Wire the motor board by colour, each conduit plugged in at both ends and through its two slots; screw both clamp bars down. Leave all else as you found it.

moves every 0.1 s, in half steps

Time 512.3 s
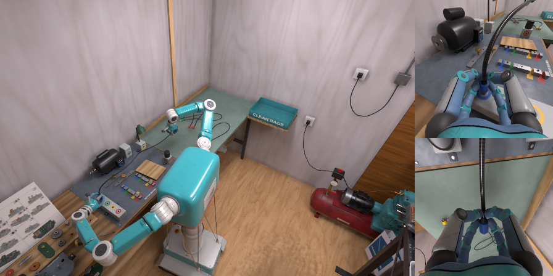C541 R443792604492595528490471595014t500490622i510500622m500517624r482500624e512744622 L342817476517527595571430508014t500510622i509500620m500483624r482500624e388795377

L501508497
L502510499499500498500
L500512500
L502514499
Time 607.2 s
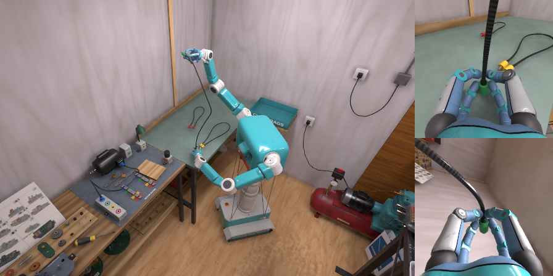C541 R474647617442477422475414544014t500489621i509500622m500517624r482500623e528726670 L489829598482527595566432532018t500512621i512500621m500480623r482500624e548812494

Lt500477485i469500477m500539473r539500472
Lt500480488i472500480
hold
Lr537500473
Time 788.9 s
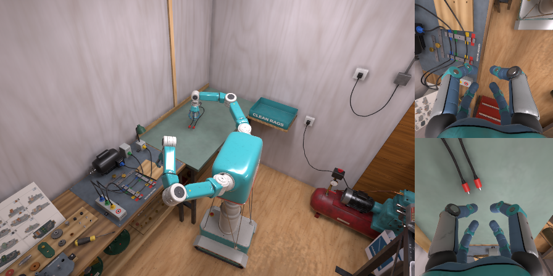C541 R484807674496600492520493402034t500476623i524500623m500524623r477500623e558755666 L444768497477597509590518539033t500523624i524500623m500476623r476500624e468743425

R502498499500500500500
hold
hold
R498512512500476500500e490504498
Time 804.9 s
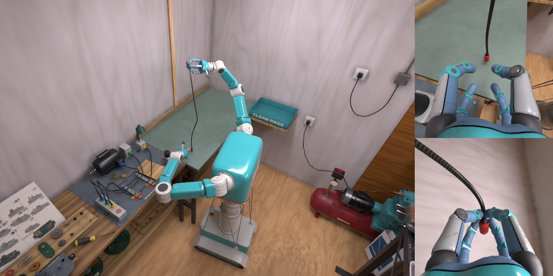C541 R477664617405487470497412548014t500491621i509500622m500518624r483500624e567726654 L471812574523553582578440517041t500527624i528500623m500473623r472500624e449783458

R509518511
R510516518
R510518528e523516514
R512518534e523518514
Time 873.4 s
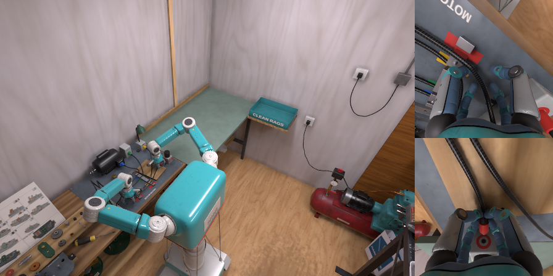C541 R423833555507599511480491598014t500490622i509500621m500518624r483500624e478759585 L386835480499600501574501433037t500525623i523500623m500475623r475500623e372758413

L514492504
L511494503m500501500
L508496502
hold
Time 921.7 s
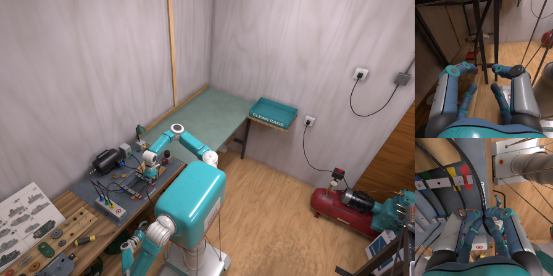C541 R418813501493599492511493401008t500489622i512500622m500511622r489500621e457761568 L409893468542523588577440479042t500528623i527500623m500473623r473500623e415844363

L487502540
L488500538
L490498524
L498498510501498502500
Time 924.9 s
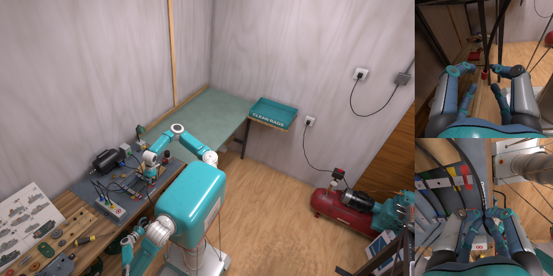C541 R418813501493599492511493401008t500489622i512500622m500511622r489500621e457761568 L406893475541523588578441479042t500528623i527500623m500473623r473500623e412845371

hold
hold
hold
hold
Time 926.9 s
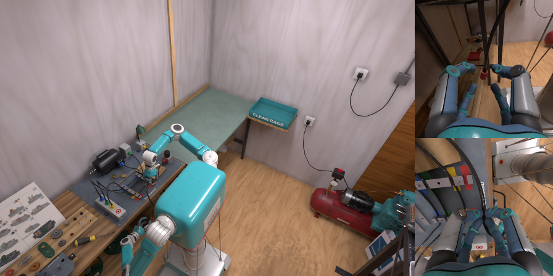C541 R418813501493599492511493401008t500489622i512500622m500511622r489500621e457761568 L406893475541523588578441479042t500528623i527500623m500473623r473500623e412845371

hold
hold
L508508514507502501500t500503500i503500500m500497500r497500500
L514516529512502502500
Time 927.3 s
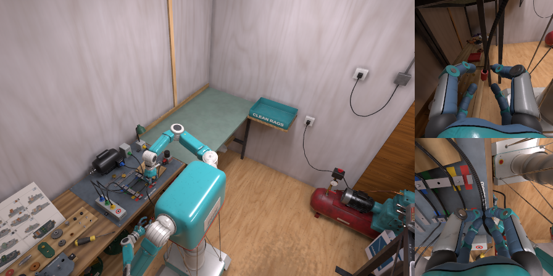C541 R418813501493599492511493401008t500489622i512500622m500511622r489500621e457761568 L407894476542522588578441478042t500528623i528500623m500472623r472500623e413846372

L516516532513502501500i503500500m500497500r497500500
L514514529512502502500e525522544
L514510527e525518537
L515506524503500501500e518514527
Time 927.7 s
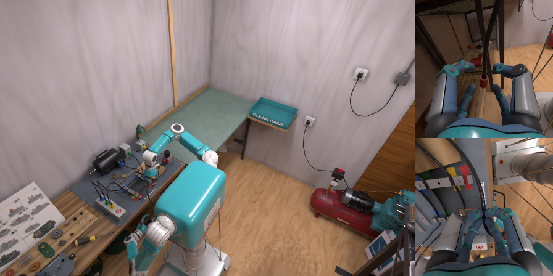C541 R418813501493599492511493401008t500489622i512500622m500511622r489500621e457761568 L410897484543515589578444472048t500531623i531500623m500469623r469500623e418851381

L511502521e514510522
L510502518e512508519
L507500512e505504513
L505498507e502502506
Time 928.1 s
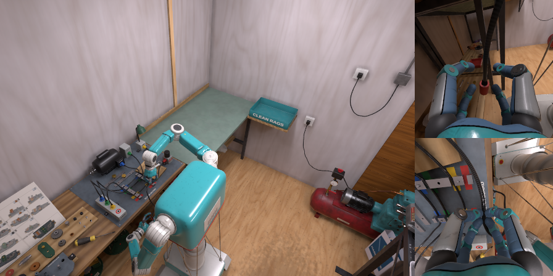C541 R418813501493599492511493401008t500489622i512500622m500511622r489500621e457761568 L412898487543514589578444472048t500531623i531500623m500469623r469500623e421853385

Le499502503
hold
hold
hold
L502498499t500495500i495500500m500504500r504500500
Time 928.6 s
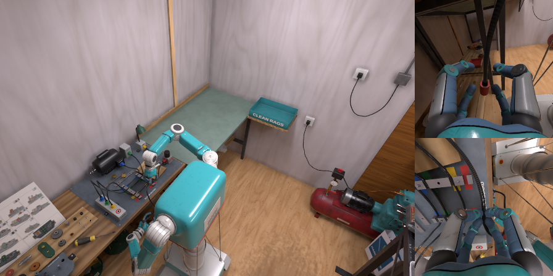C541 R418813501493599492511493401008t500489622i512500622m500511622r489500621e457761568 L412898487543515589578444472048t500531623i531500623m500469623r469500623e421853385

Lt500490500i490500500m500509500r509500500
Lt500487500i488500500m500512500r512500500
L502498499t500487500i487500500m500512500r512500500
Lt500487500i487500500m500513500r512500500
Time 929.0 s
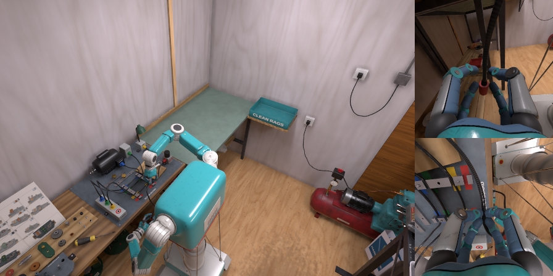C541 R418813501493599492511493401008t500489622i512500622m500511622r489500621e457761568 L412898487543515589578444472026t500518624i520500624m500479624r479500623e421853385

Lt500494500i489500500m500503500r503500500
Lt500494500i493500500m500499499r499500499
Lt500495498i495500497m500510496r509500496
Lt500487492i483500489m500524488r523500489
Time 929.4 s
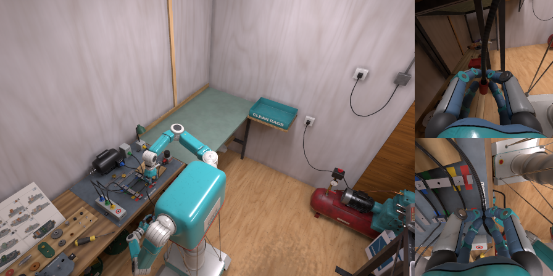C541 R418813501493599492511493401008t500489622i512500622m500511622r489500621e457761568 L412898487543515589578444472020t500512624i512500624m500479625r479500624e421853385

Lt500479486i472500479m500535479r534500480
Lt500477483i468500474m500539473r537500474
Li470500475
hold
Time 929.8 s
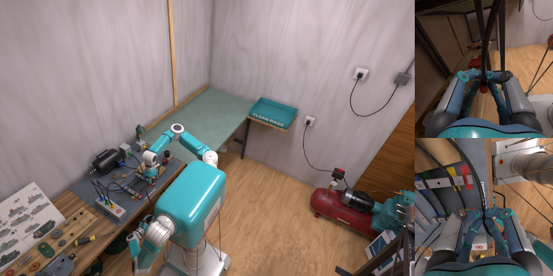C541 R418813501493599492511493401008t500489622i512500622m500511622r489500621e457761568 L412898487543515589578444472014t500510622i510500622m500482624r483500623e421853385

hold
Lm500537473
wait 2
L508494477
L515492454
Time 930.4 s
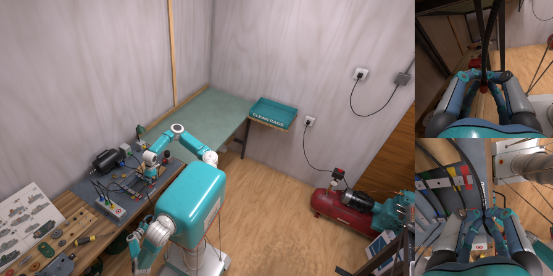C541 R418813501493599492511493401008t500489622i512500622m500511622r489500621e457761568 L413898485543515589578444472014t500510622i510500622m500482624r483500623e421853383

L520492444
L519490446
L514486446
L510480441
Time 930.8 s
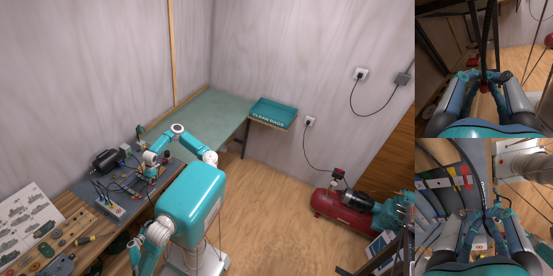C541 R418813501493599492511493401008t500489622i512500622m500511622r489500621e457761568 L416897475542515589578444472014t500510622i510500622m500482624r483500623e425851371

L506472437
L500464435
L495458432496500502500
L493454431493500503500
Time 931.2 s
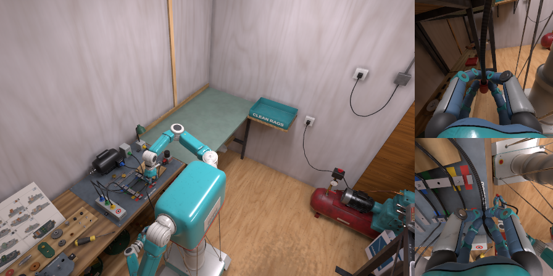C541 R418813501493599492511493401008t500489622i512500622m500511622r489500621e457761568 L416889459542516589578444473014t500510622i510500622m500482624r483500623e427845357

L493450431490500502500
L490448435488498503500
L487442443486498504500
L483436449486498504500
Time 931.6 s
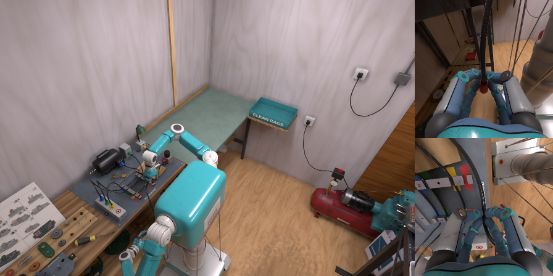C541 R418813501493599492511493401008t500489622i512500622m500511622r489500621e457761568 L414878445541526588580444479014t500510622i510500622m500482624r483500623e425833341

L482434453486496504500
R500500500 L482434453487496505500
R497500499 L482432453487498505500e480414454
R497502499502500499500 L480432454486498504500e481410460
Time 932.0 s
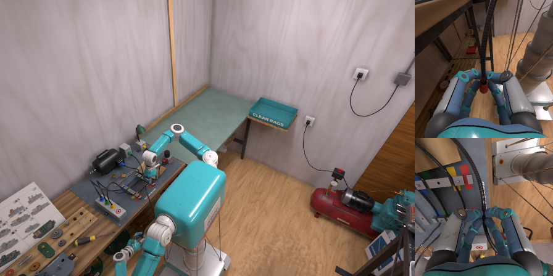C541 R418813501493599492511493401008t500489622i512500622m500510622r489500621e457762568 L410866435538535586582445486014t500510622i510500622m500482624r483500623e421815330

R497504499 L479432455486496504500e488408466
R495504498 L479432457486496504500e492404471
R495506498501500497500 L475432461486498504500e488404481
R493508499 L471432467488498503500e490406487
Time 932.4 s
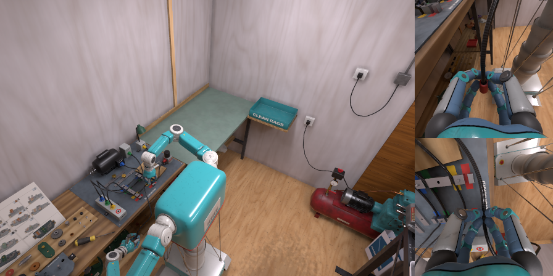C541 R417815501495600493511494401008t500489622i512500622m500510622r489500621e456762567 L404850425534547581585447495014t500510622i510500622m500482624r483500623e418793324

R491508499502500499500 L469430472488496503500
R493506499 L466430477487496505500
R495506498502500499500 L462430481487496505500
R493506499504500498500 L459428485487496505500
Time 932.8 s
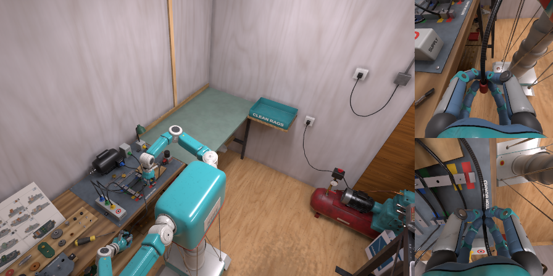C541 R415816501495600494511495401008t500489622i512500622m500510622r489500621e454763566 L398837420531555578586449502014t500510622i510500622m500482624r483500623e417774323

R491508499 L457426486487496505500
R490510498502500499500 L458428488487496505500
R490514498501500497500 L456432488487496505500
R488516498 L450438491486496504500
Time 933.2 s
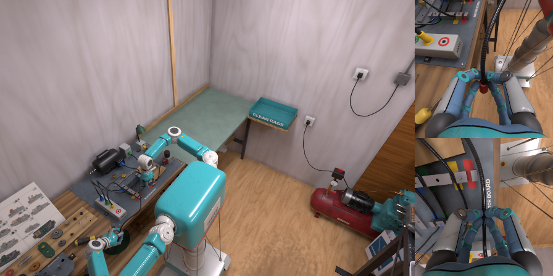C541 R413820500497600496511496401008t500489622i512500622m500510622r489500621e453765564 L387820416525565572588454511014t500510622i510500622m500482624r483500623e419769323

R486518497502500499500 L443452498487496505500
R486520497504500498500 L435466506487496505500
R484524498 L430478510489496505500
R484524498502500499500 L430488510493496503500
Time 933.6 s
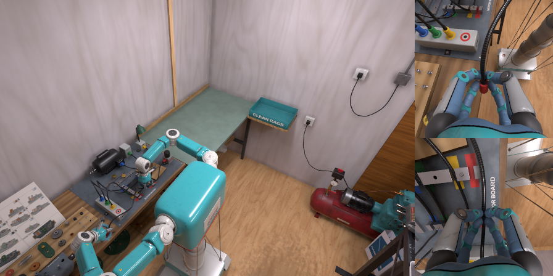C541 R409825500498600498511498401008t500489622i512500622m500510622r489500621e450768561 L373813417521573565589458518014t500510622i510500622m500482624r483500623e411760330

R485524495502500499500 L435492510
R485522495504500498500 L441492510498498501500
R484522498 L447492507
R486520497502500499500 L453492507
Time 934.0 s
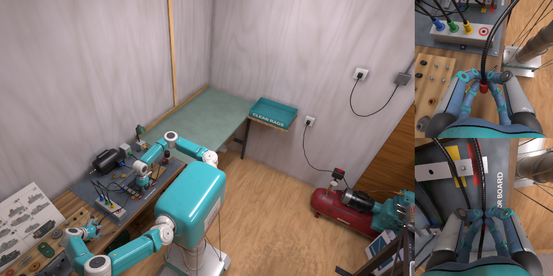C541 R405830499499600499510500401008t500489622i512500622m500510622r489500621e448771558 L359811419520574564589459520014t500510622i510500622m500482624r483500623e402749342

R492512497 L472494505e482490525
L490496502
R502498499
hold
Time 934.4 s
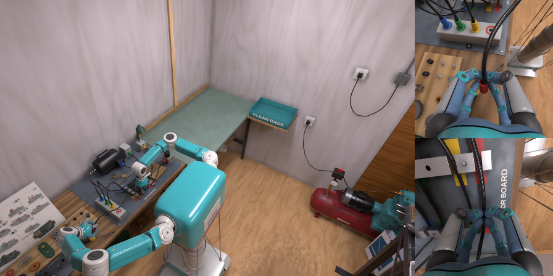C541 R404832499500600500511500401008t500489622i512500622m500510622r489500621e447772557 L355811420519574564589459520014t500510622i510500622m500482624r483500623e400747345

hold
hold
E498491
E494468
E488441
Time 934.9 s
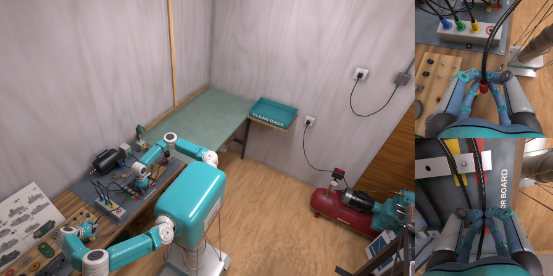C541 R404832499500600500511500401008t500489622i512500622m500510622r489500621e447772557 L355811420519574564589459520014t500510622i510500622m500482624r483500623e400747345

E485426
E486432
E491456
hold
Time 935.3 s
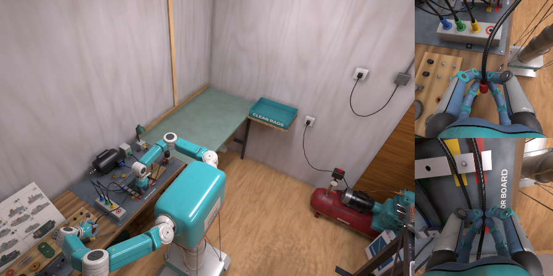C541 R404832499500600500511500401008t500489622i512500622m500510622r489500621e447772557 L355811420519574564589459520014t500510622i510500622m500482624r483500623e400747345

hold
hold
hold
hold
hold
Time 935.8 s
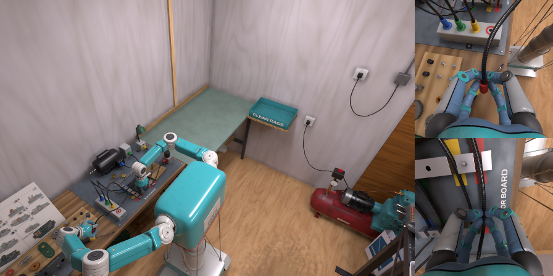C541 R404832499500600500511500401008t500489622i512500622m500510622r489500621e447772557 L355811420519574564589459520014t500510622i510500622m500482624r483500623e400747345

L519500479486496503500
L536504461473494505500
L544508455469492505500
L542510458469492505500
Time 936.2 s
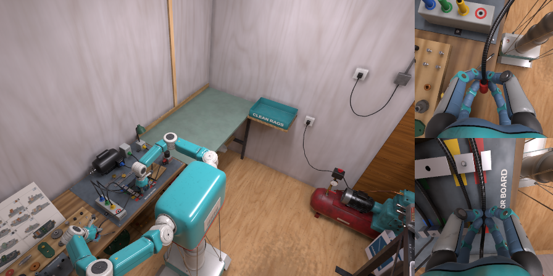C541 R404832499500600500511500401008t500489622i512500622m500510622r489500621e447772557 L362813412514586550589467532014t500510622i510500622m500482624r483500623e405752337

L540514464471492506500
L539518467473492505500
L538522469475492504500i470500476
L536524475475494504500
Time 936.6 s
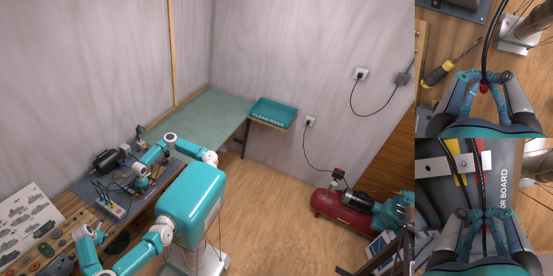C541 R404832499500600500511500401008t500489622i512500622m500510622r489500621e447772557 L371818405509594532588478543014t500510622i510500622m500482624r483500623e410760330

L536524477477494503500
L532522479479494504500
L521514485486496503500
L510504493
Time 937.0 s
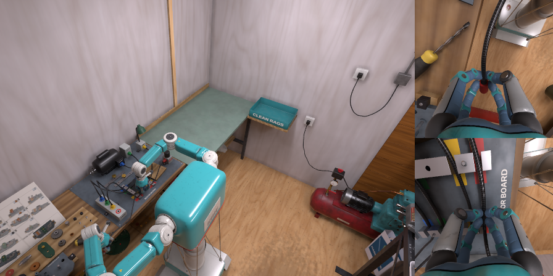C541 R404832499500600500511500401008t500489622i512500622m500510622r489500621e447772557 L376823401505598519586486548015t500510622i510500622m500482624r483500623e411762329

hold
hold
hold
L500498496
L500500491
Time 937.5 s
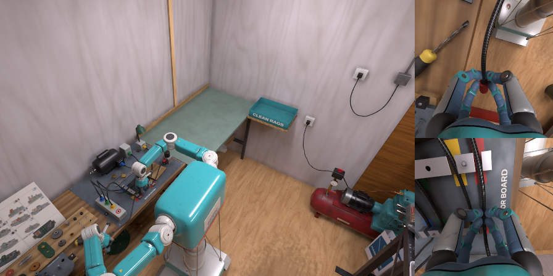C541 R404832499500600500511500401008t500489622i512500622m500510622r489500621e447772557 L376823400506598519587485548015t500510622i510500622m500482624r483500623e411763329

L499500489
L499498489e505500497
L499498489
L499500489
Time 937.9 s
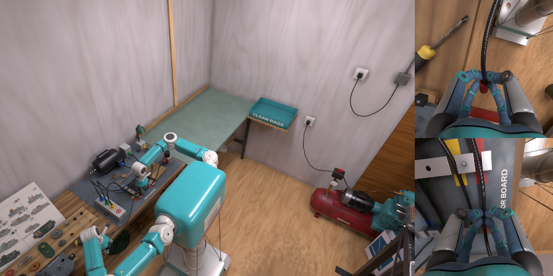C541 R404832499500600500511500401008t500489622i512500622m500510622r489500621e447772557 L375823398506598520587485548015t500510622i510500622m500482624r483500623e413764327

L497500490
L499500489
L499500489
L499500489
